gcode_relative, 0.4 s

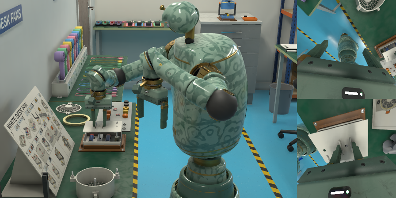R 478 -38 87, 0 0 -100, 99 -16 0, 33. L 319 324 242, 0 -1 -100, 50 -87 1, 110. Base. Camera 577 1683 807, -17 -93 -33, -98 17 1

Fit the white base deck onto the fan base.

T1 G91 G1 X0.8 Y0.1 Z-10.6 A0.0 B0.0 C0.0 S0.1
